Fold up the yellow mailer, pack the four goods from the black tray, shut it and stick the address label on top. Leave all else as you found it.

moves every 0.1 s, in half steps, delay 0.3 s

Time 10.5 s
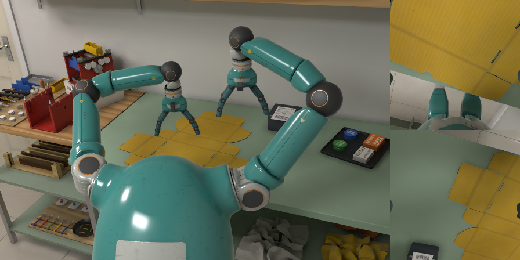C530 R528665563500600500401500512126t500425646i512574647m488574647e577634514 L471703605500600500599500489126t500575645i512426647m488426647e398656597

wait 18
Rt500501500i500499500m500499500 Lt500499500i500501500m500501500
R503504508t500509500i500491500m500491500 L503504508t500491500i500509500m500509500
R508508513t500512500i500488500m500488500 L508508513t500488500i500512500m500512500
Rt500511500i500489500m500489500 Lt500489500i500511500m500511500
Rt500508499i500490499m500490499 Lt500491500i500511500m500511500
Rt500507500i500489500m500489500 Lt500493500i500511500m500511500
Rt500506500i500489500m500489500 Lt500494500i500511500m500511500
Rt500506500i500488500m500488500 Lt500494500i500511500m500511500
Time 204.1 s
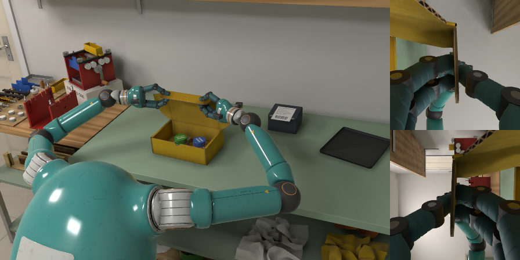C530 R497684620435497576506599509000t500492645i512506646m488504646e552711508 L462684638600496492496401490000t500508645i512493646m488495646e341714614

hold
R512492498492500503500t500525485i500480489m500481490 L491490509492500503500t500476485i500521488m500518490
R526484498485500508500t500510496i500492497m500492497 L485482519485500508500t500490496i500509497m500507497
R540476498481502509500t500499500i500501500m500501500 L474474530483500509500t500501500i500499500m500499500
R556474493483502509500t500498500i500501500m500502500 L462474540485500508500t500502500i500499500m500498500
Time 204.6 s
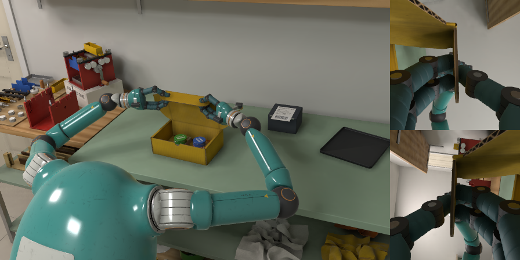C530 R497684620434495575508599513000t500492645i512506646m488505647e551712508 L462684638600495492494401487000t500508645i512493646m488495646e341716613

R569478489496500503500t500498499i500501499m500504500 L449476550496500503500t500503499i500499498m500496500
R583480485511500494500t500498499i500501499m500505500 L440480558511500494500t500502499i500499498m500495500
R575488488518498485500t500490499i500509498m500514500 L447490553521502493500t500511500i500490499m500487500
R557492491519496481500t500482500i500518500m500520500 L460494541528504496500t500517500i500482500m500481500
R536498496520494475500t500486500i500516500m500518500 L476498528532506499500t500515501m500483501
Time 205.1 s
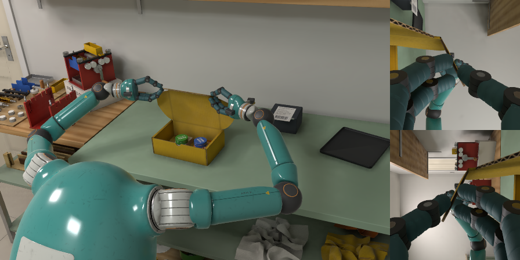C530 R512679618435498576505600507004t500488645i512510647m488507647e553709505 L451678650600497492497400492003t500512645i512490646m488492646e339711613

R522502501520492471500t500492500 L488500516535506503500
R514502502520492471500 L492504513535508503500
R514502500518492471500 L492504513535508503500m500498500
R514504502517492469500 L492504511537508502500
R516504501519492469500 L492500511537508502500
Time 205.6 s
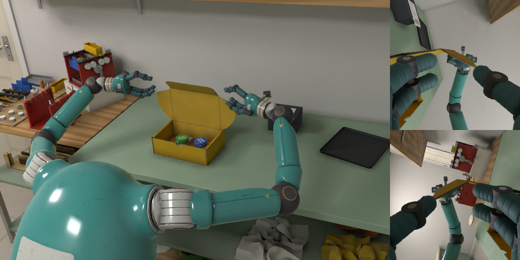C530 R522678617430501571527593526038t500472645i512527646m488527647e551710509 L444677657599500486495407464038t500528646i512473646m488473647e343712615

R514502500519492469500 L492504513537508504500
R514502500519492469500 L492504513535506505500
R514504500519492469500 L492502511535506503500
R514504502517494469500 L492504511537508502500
R516502501517494469500 L492504511537508504500
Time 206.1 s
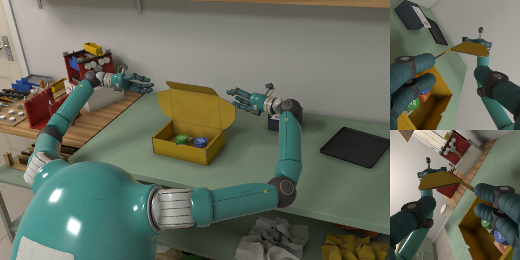C530 R526679617426510567549575544039t500472645i512528646m488528647e550708515 L442679660598509480494424435039t500528646i512472646m488472647e349709617

R516502500519492469500 L492502511535508505500
R514504500519492469500 L492502513535508503500
R514504502517492469500 L492502513537508502500
R514502502517492469500 L492504511537508504500
R514502500520492471500 L492504511535508505500
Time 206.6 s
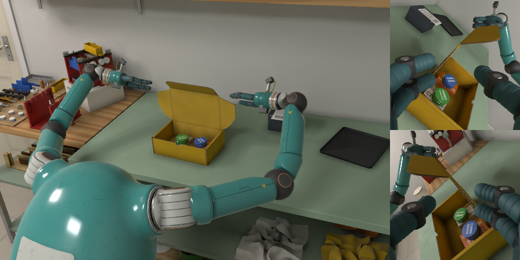C530 R530680617426520564564549559039t500472645i512528646m488528647e549704519 L440679663595519477490450414039t500528646i512472646m488472647e353704619

R514504500520492471500 L492502511535508503500
R514504500517492469500 L492504511537508502500
R514502500517492469500 L492504511537508502500
R514506500519494469500 L494508511535506503500
R507524505520494473500 L501522508533506501500
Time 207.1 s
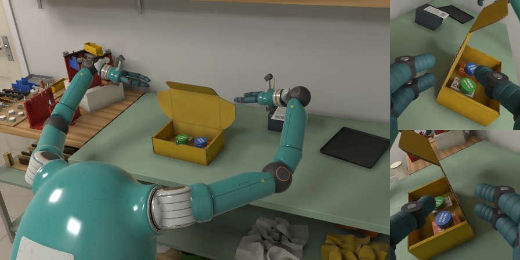C530 R534682617428531562569519570039t500472645i512528646m488528647e548699522 L437681666593530478484481403039t500528646i512472646m488472647e355699620

R500542510519494479500 L509540507528504498500
R492552515513496490500 L515552504517502495500
R490548514508500499500 L516550500507502495500
R491530509 L512530498501500496500
R496512503
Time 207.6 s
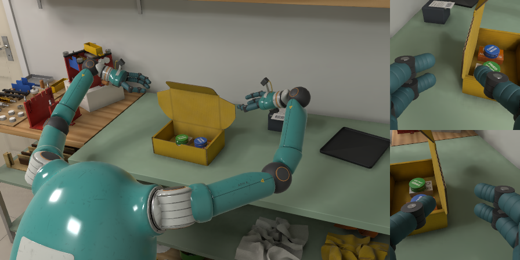C530 R535689619432536564566492575039t500472645i512528646m488528647e548703521 L438689669592535483479508402039t500528646i512472646m488472647e355703619

hold
hold
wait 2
R488496502503500493500 L517500493506502501500
R475494506504502489500 L536500486510504502500
R465498511 L546500481
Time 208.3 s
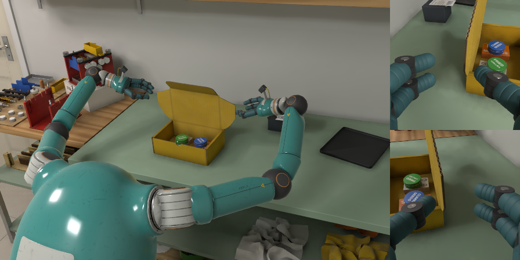C530 R534693620432534565566491574039t500472645i512528646m488528647e548706521 L440692668593533483479509403039t500528646i512472646m488472647e354706619

R462500518502500498500 L545502477502502502500
R463500520 L543502477
R470500517 L537500480
R483500509 L522500488
hold
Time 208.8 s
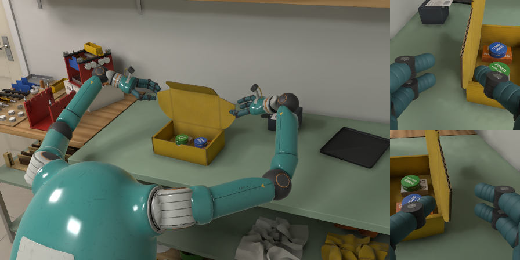C530 R527693623434536566566486574039t500472645i512528646m488528647e547707522 L449693664592536483477513404039t500528646i512472646m488472647e359707620

hold
R500500500
hold
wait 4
Rt500505500i500495500m500495500 Lt500494500i500505500m500505500
hold
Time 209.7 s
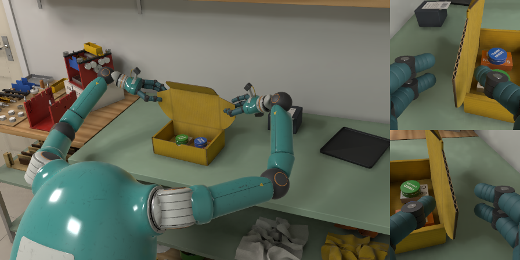C530 R523693625434536566566486574039t500472645i512528646m488528647e547707523 L453693662592536483477513404039t500528646i512472646m488472647e360707620

Rm500495500 Lt500494500m500505500
Rt500505500i500495500m500495500 Lt500494500i500505500m500505500
Rt500505500i500495500m500495500 Lt500494500i500504500m500505500
Ri500495500m500495500 Lt500494500i500504500m500505500
Rt500505500i500495500m500495500 Lt500494500i500504500m500505500
Rt500504500i500495500m500495500 Lt500494500i500504500m500505500
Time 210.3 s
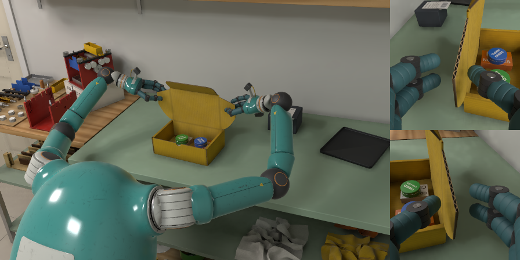C530 R523693625434536566566486574025t500479645i512521646m488521647e547707523 L453693662592536483477513404024t500520646i512479646m488479647e360707620

Rt500504500i500495500m500495500 Lt500494500i500504500m500505500
Rt500504500i500495500m500495500 Lt500494500i500504500m500505500
Rt500504500i500495500m500495500 Lt500494500i500504500m500505500
Rt500504500i500495500m500495500 Lt500494499i500504500m500505500
Rt500504500i500495500m500495500 Lt500500499i500504500m500505500
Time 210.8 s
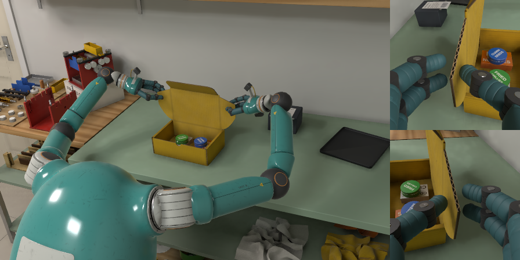C530 R523693625434536566566486574012t500485645i512514647m488514647e547707523 L453693662592536483477513404009t500512646i512484646m488486647e360707620

Rt500504500i500495500m500495500 Li500505500m500505500
Rt500504500i500495500m500495500 Lm500501499
Rt500502500i500498500m500495500 Li500505500
Rt500511495i500491496m500492496 Li500505500
Rt500523486i500482490m500483490 Li500505500m500499500
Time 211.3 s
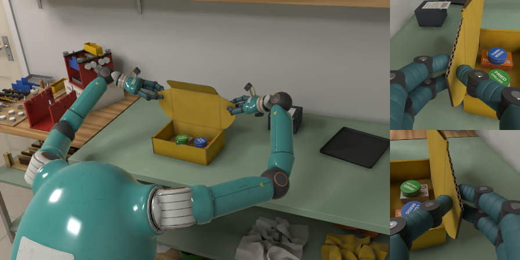C530 R524693625434536566566486574001t500490646i512508647m488508647e547707523 L453693662592536483477513404002t500510645i512490646m488492647e360707620

Rt500531479i500476485m500477485 Lt500494498i500504498m500504499
Rt500529480i500477486 Lt500481490i500513493m500514494
Rt500529481i500476487m500477487 L500500500t500471482i500521487m500522488
Lt500470480i500523486m500522488
R497500496496506503500 L495500497498494502500i500523486m500522488
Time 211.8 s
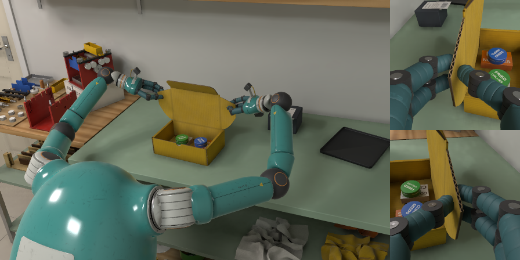C530 R523693625434536566566486574000t500492644i512506646m488506646e547707523 L453693662592536483477513404000t500509645i512493647m488493646e360707620

R492502487491516505500 L492502487490484504500t500472482
R487502482487526508500e521498452 L493502481484474504500
R486502486487530510500e521492452 L497502480485470506500i500523487
R484502488489532510500 L501502480487468506500e450492490
R480502491491532505500t500528482m500475486 L503502477490468504500i500522488m500524487e448486488
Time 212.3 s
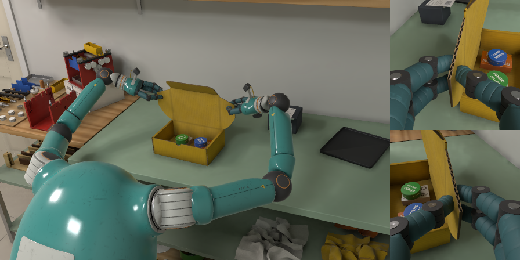C530 R522693623440537571574492567000t500492644i512506646m488506646e549707517 L452693660592537490487507401000t500507644i512494645m488493645e354709618

R478502489492534501500 L504502475494466503500e456482489
R474502490494534499500 L506502473497466505500e462476490
R472504490496534499500 L508504472499466504500
R472504492496534499500 L508504472499466504500
R472506492496534499500 L510506472499468504500
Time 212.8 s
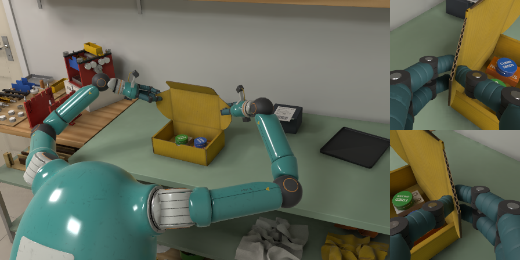C530 R519693620463541583591499541000t500493644i512505646m488507646e554701505 L452693655590541517518500402000t500507644i512494645m488492646e341704615

R471508494494534501500 L512508472497468505500
R469510495492534503500 L513510470492466503500
R467510495493534505500 L513512470490466504500
R467512495493532509500 L513512470490468500500
R467514497496530513500i500479489 L516514471487468496500
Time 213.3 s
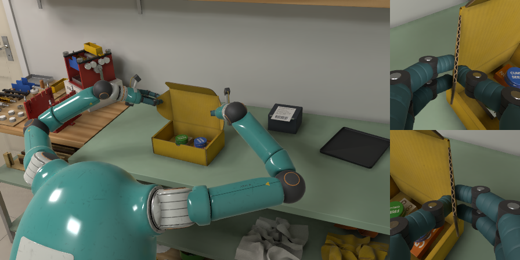C530 R513693617491543590599500510000t500492644i512505645m488506646e554696506 L453693648579544543548499412000t500507644i512494645m488493646e340699615

R467514499499528518500 L518514473484472490500
R468514503504524524500 L518514475481476485500i500520490m500524486
R470514505506520525500 L519514479483482480500
R473512506510514527500 L522514482484488476500
R477512508507506521500t500530480i500480491m500475485 L518512487487494482500
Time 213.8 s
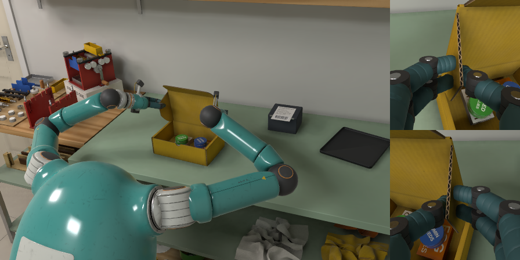C530 R506694615510542590597514482000t500491645i512505644m488506646e550699516 L456695642568544559570486430000t500508645i512495644m488493646e349701618

L513510492491498491500
R487508508499496506500 Lt500470480i500519491
R489508508499494504500
R489508508
hold
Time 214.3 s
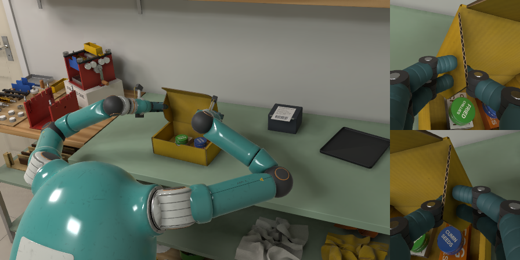C530 R503695615514538592593528475000t500490645i512505644m488508647e549703520 L457695640568539563573472438000t500509645i512494644m488492646e352706618

hold
R486518500499492506500t500531479i500481491m500473484 L506518489494508499500
R480528489499492508500 L501528480491508497500
R479536483497492509500 L496538474
R481540483495492507500 L494540475494508499500
R485542484492490503500 L493542479494510503500i500519492m500526485
R490540485491490497500 L491540483497510507500
